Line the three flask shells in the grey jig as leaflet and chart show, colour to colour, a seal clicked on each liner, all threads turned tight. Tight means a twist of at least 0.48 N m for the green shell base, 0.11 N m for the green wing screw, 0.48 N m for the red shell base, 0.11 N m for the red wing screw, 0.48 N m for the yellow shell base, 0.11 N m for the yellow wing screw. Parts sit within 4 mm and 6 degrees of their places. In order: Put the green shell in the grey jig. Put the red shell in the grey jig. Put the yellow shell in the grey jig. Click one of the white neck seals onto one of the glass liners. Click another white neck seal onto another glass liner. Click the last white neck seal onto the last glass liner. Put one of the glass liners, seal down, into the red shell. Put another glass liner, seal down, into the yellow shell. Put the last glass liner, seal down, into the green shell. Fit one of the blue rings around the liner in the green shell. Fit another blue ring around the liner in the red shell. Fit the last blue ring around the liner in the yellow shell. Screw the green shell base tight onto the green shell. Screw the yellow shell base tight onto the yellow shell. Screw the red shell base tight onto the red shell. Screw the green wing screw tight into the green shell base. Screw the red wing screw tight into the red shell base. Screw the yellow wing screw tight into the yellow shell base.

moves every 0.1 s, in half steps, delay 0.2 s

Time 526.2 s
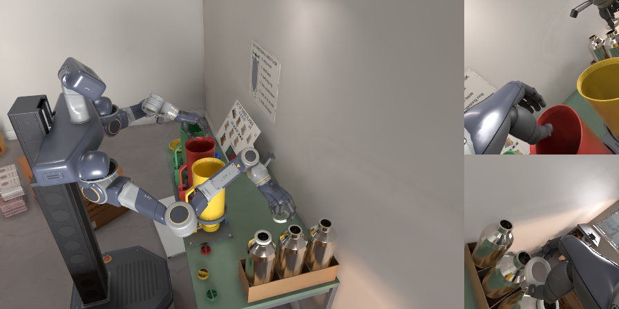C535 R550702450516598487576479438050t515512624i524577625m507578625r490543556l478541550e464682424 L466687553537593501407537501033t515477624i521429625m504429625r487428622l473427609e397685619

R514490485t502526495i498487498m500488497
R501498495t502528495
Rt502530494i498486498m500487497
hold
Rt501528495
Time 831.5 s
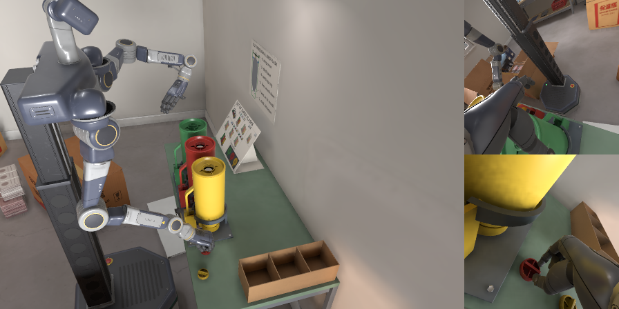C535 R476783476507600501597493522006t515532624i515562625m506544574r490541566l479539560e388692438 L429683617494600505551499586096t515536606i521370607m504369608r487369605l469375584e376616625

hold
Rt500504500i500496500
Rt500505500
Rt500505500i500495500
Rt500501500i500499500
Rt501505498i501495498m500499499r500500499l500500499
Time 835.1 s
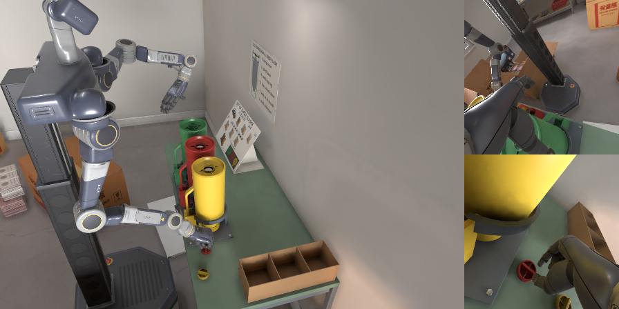C535 R476778476507600501598493517006t515532624i515562625m507543574r490540566l479539560e387692436 L429682617494600505551499586096t515536606i521370607m504369608r487369605l469375584e376616625

R499524498500502500500
hold
R499500498
Rt500504500i500498500
Ri500497500
Rt500505500
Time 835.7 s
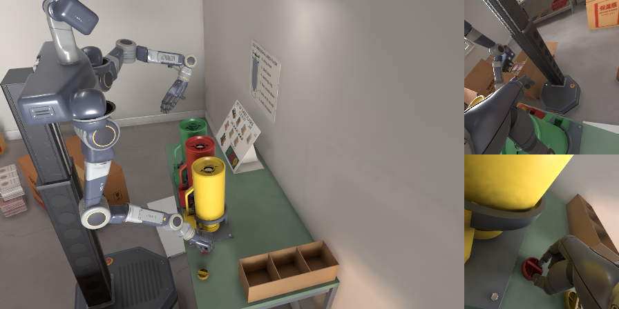C535 R476784477507600501599493511006t515532624i515562625m507543574r490540566l479539560e389693441 L429682617494600505551499586096t515536606i521370607m504369608r487369605l469375584e376616625

Rt500504500i500496500
Rt500504500
Rt500505500i500501500
Rt500504500
Rt500505500
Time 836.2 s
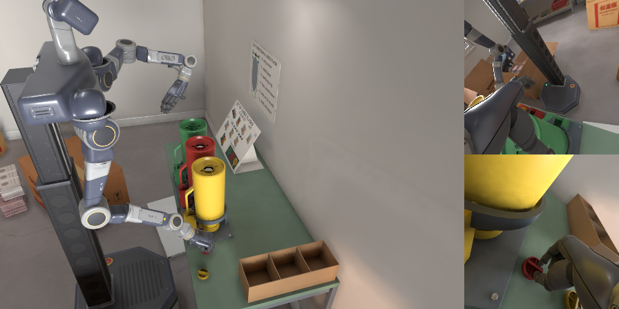C535 R476784477507600501599493511000t515537624i516558625m507543574r490540566l479539560e389693441 L429683617494600505551499586096t515536606i521370607m504369608r487369605l469375584e376616625

Rt500502499i500496499
Rt501506497i501491498m500500498r500500498l500500498
Rt501509496i502487496m500500497r500500497l501500497
Rt501510496i502489497m500500497
Rm500500497r500500497l501501497
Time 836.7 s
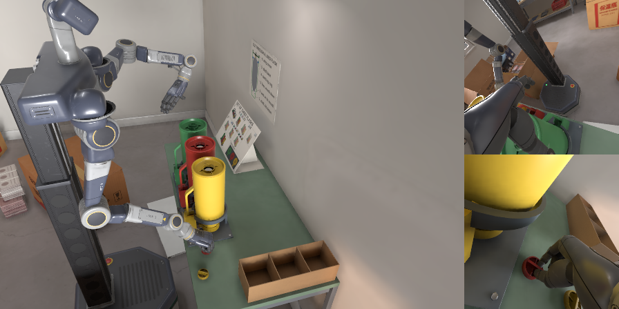C535 R476784477507600501599493512000t515541624i516558625m507543574r490540566l478539560e389693441 L429683617494600505551499586096t515536606i521370607m504369608r487369605l469375584e376616625

Ri501491497m500500497r500500497
Rm500500497l501500498
Rm500500497r500500497l500500498
hold
R499494498t502512495i502489496m500500497r500501497l500500498
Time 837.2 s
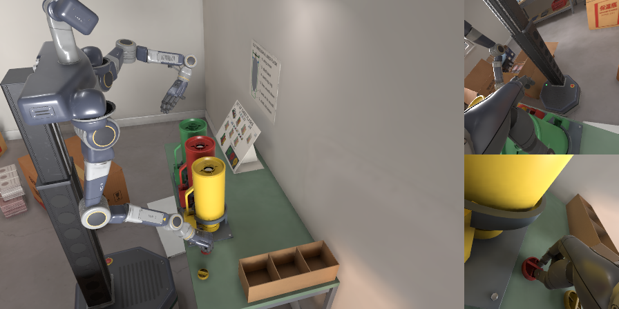C535 R476784477507600501599493511000t515541624i516557625m507544569r490540561l479540555e389693441 L429683617494600505551499586096t515536606i521370607m504369608r487369605l469375584e376616625

R499472498499498498500t502514494i502488495m500500497l500501498
R498444497499496498500t502515495i502487495m500500497r500501498
R487416498499488498500m500501498
R475396505500480500500m500501498r500501499l500501499
R465390512498472501500
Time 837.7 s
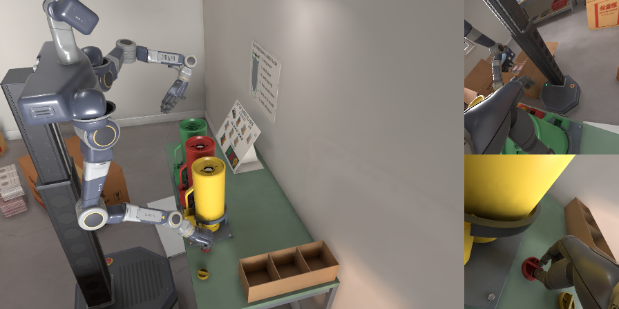C535 R476778476507600500599493513000t515541623i516556625m507544565r490541557l478541552e386692438 L429683617493600505551499586096t515536606i521370607m504369608r487369605l469375584e376616625

R456392517498466501500e490468425
R451394520497462502500t502514494i503486495r499501499e501466423
R449396524497460502500e508468432
R449398528497460502500e517470443
R449400532496458500500
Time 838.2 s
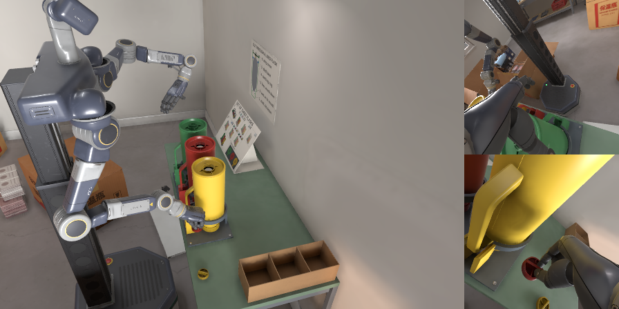C535 R467749480507600500592493539000t515542624i516557625m507545563r490542556l478542551e381684419 L429682617493600505551499586096t515536606i521370607m504369608r487369605l469375584e376616625

R451402539496456500500
R455404545496454500500
R462408553497454499500
R469416561497454499500
R477424574498452497500
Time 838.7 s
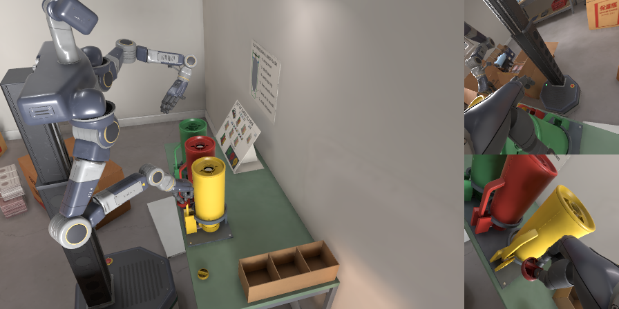C535 R454721490507600499569496573000t515542624i518557625m507545563r489542556l478542551e388679408 L429682617494600505551499586096t515536606i521370607m504369608r487369605l469375584e376616625

R486430585500448496500
R494438587500450496500
R499450584500452496500t503513495r500501500
R504456581500454496500
R512456579502454496500
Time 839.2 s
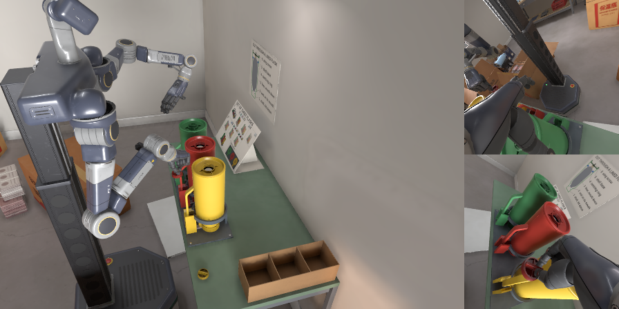C535 R449701511511599502529495596000t515542624i518557625m507545563r489542556l478542551e399693434 L429682617493600505551499586096t515536606i521370607m504369608r487369605l469375584e376616625

R520454581502452496500
R530450589501448495500
R540450595500444493500
R547458595500440493500
R551470589501438495500
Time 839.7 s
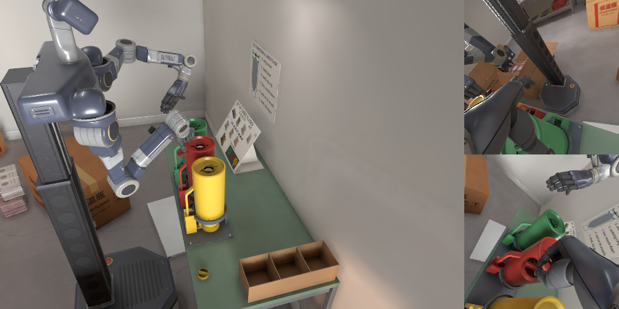C535 R453689535512599508483495598000t516542624i518557625m507545563r490543556l478542551e404689481 L429683617494600505551499586096t515536606i521370607m504369608r487369605l469375584e376616625

R548486576501440495500
R539504558503444493500
R526526531506454494500
R513534511507470496500
R505522501503486498500
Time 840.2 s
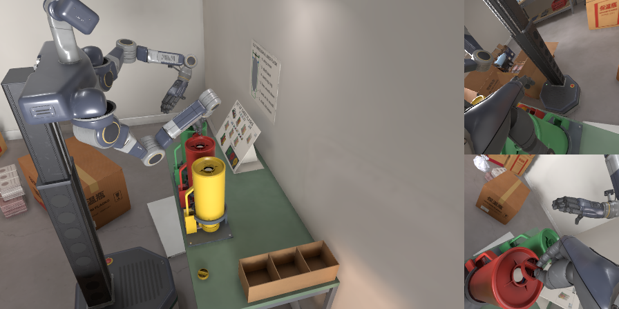C535 R466683558511598514432497574000t516542624i518557625m507545563r490543556l478542551e425671502 L429683617493600505551499586096t515536606i521370607m504369608r487369605l469375584e376616625

R499506498502496499500
Rt504513495i501485494
hold
R501504497504500502500
R503518493514500508500
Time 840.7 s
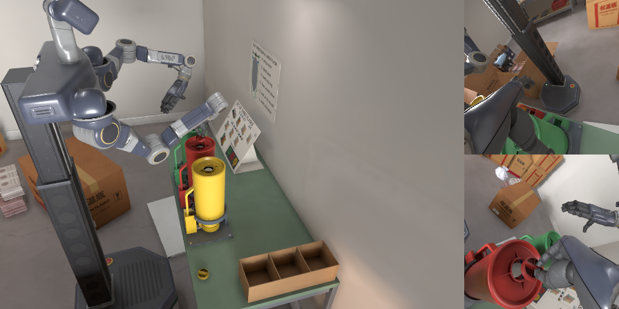C535 R468688560510598518422497563000t516542624i518557625m507545563r490543556l478542551e428670501 L429682617494600505551499586096t515536606i521370607m504369608r487369605l469375584e376616625

R501528490518498510500
R499526491
R498516497
R495508496
R493502492
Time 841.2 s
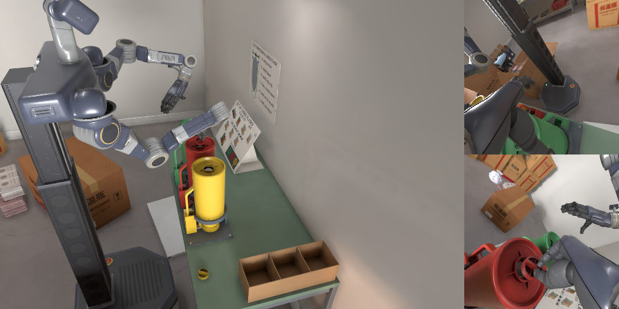C535 R469693560505596527422487562000t517542624i517557625m507545563r490543556l478542551e428673499 L429683617493600505551499586096t515536606i521370607m504369608r487369605l469375584e376616625

R492498491
R493500492498500504500
R498504497491500508500
R503506501485500514500
R504508502483500515500
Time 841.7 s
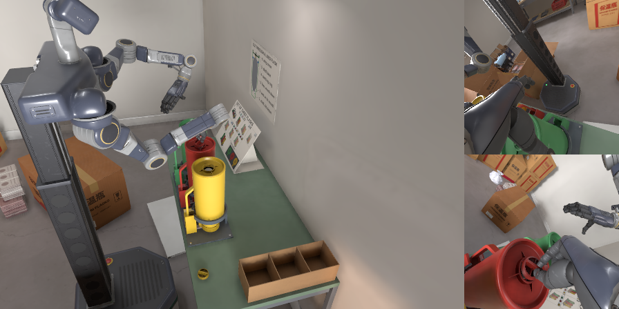C535 R467694559504597526422487562000t517542624i517557625m507545563r490543556l478542551e427674498 L429683617494600505551499586096t515536606i521370607m504369608r487369605l469375584e376616625

R504510502484500512500
R501510502489500509500t501513495
R500510500494500506500
R499508498497500502500
hold
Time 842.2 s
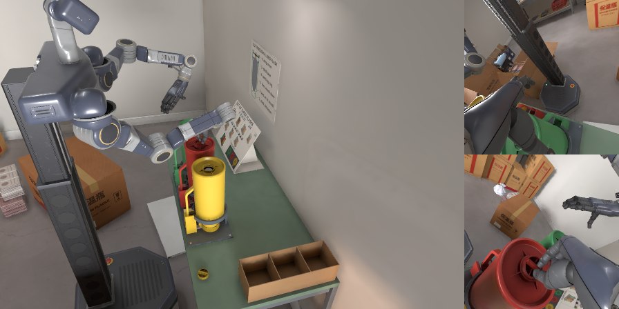C535 R468696559493599513424486563000t517540624i517556625m507545563r490543556l478542551e432668501 L429683617494600505551499586096t515536606i521370607m504369608r487369605l469375584e376616625

hold
R499506494500544500500t502518493i502485494
R499506491500590500500t503526488i504477489e416564476
R498506485499610498500t504527487i505477488e395570465
R498506485499616498500i505476488e394564451
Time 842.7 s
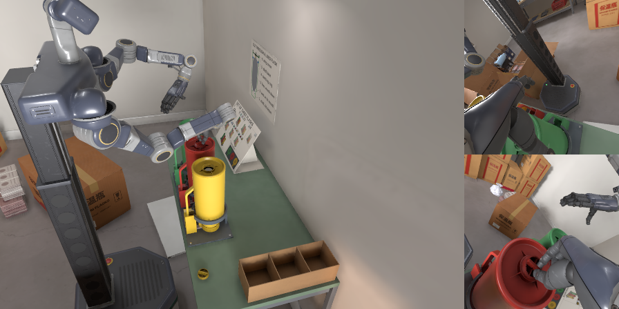C535 R469697560493599512433486573000t516540624i516555625m507545563r490543556l478542551e430670500 L429683617493600505551499586096t515536606i521370607m504369608r487369605l469375584e376616625

R498506485500616500500t507524489e401554443
R496506486500614500500e413542445
R496506489499610498500e427528452
R494506490499606498500e440512473
R492506491501604497500e447496497
